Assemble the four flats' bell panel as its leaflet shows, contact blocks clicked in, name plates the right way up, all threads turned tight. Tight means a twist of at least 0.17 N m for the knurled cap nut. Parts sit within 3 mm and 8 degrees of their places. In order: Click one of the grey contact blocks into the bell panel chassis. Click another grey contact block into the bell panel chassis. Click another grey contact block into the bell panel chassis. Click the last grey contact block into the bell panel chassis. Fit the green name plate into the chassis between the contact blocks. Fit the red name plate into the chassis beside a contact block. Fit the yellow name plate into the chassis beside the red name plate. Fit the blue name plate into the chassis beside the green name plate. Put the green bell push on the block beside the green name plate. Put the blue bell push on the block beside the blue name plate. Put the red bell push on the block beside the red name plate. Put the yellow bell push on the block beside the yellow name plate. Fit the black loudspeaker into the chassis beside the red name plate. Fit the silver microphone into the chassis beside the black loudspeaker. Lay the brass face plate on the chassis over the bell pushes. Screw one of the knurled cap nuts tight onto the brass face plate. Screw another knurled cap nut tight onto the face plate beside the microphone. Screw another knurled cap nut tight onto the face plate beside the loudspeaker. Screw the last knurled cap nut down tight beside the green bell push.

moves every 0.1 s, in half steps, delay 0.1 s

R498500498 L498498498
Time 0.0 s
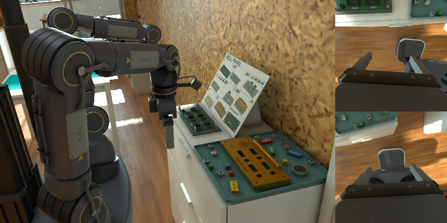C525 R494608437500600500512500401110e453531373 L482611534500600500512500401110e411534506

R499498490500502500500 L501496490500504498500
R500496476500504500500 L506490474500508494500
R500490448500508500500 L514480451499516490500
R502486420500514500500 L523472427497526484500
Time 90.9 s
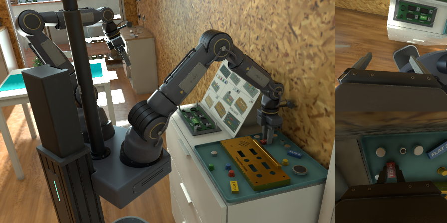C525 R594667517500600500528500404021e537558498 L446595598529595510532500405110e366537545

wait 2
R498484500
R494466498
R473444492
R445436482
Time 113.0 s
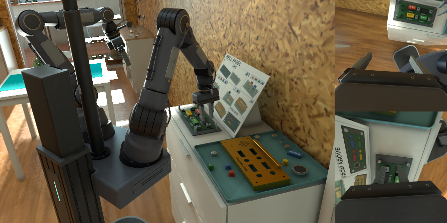C525 R537654548504600494410501456034e503539507 L446595598529595509532500405110e366537545

R567498405494486498500
R575498409494486498500
R582498414494486498500
R584498420496486496500
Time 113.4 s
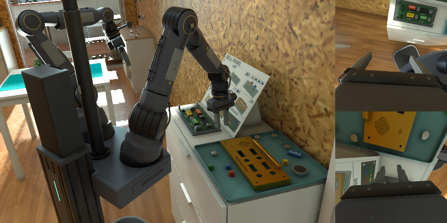C525 R552654529507599492415502447034e509538497 L446595598529595509532500405110e366537545

R590498426496484496500
R593498429494484496500
R597498435494486498500
R601500439496486498500
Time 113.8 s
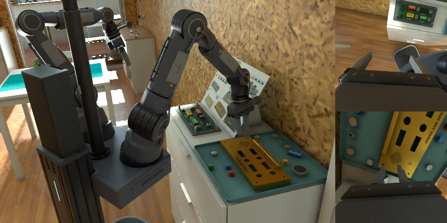C525 R570654514510599490422502438034e515540492 L446595598529595510532500405110e366537545

R602500443496486498500
R602500445494486496500
R602500447496486496500
R598502447496484496500
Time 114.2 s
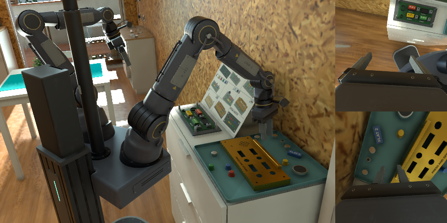C525 R592654502513598488428500430034e525546491 L446595598529595510532500405110e366537545

R586504452496486496500
R571506461496490496500
R546508477498494498500
R525510488
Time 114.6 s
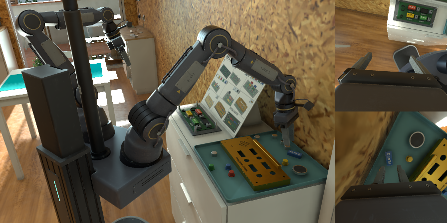C525 R609655493515598487434500424034e535553490 L446595598529595510532500405110e366537545

R508506495500498498500
hold
hold
hold
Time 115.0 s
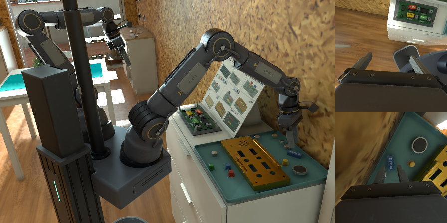C525 R611657493516598487435500424034e537556490 L446595598529595510532500405110e366537545

hold
hold
R496498502
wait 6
R498510500
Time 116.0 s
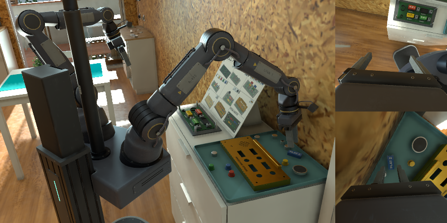C525 R611657493516598487435500424034e537555490 L446595598529595510532500405110e366537545

R498524502
R498536502
R498540500
R498536500
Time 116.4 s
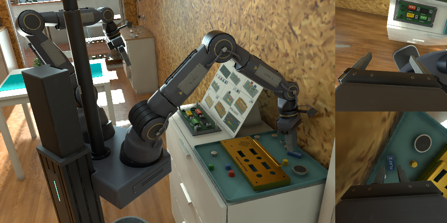C525 R611662493516598487435500424034e539557491 L446595598529595510532500405110e366537545

R498522500
R498510500
hold
hold
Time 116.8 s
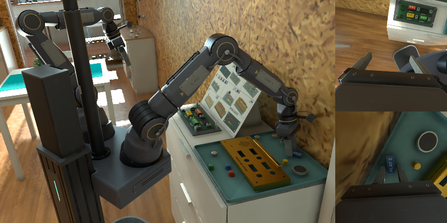C525 R610667493516598487435500424034e541560492 L446595598529595510532500405110e366537545

R498498500500500500466
hold
hold
hold
hold
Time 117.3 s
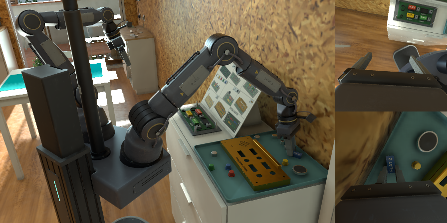C525 R610667493516598487435500424021e541560492 L446595598529595510532500405110e366537545

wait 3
R498480500500502500500
R492462503500504500500
R465446516500508500500
R434442529500514500500
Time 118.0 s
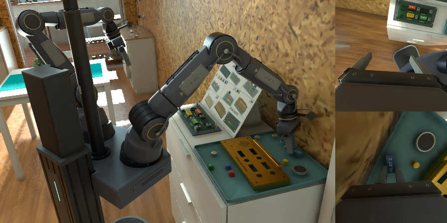C525 R610663494516598487434500425021e539558492 L446595598529595510532500405110e366537545

R411452542500518500500e438444504
R400470547500518500500
R394486549500518502500
R390494552500518502500
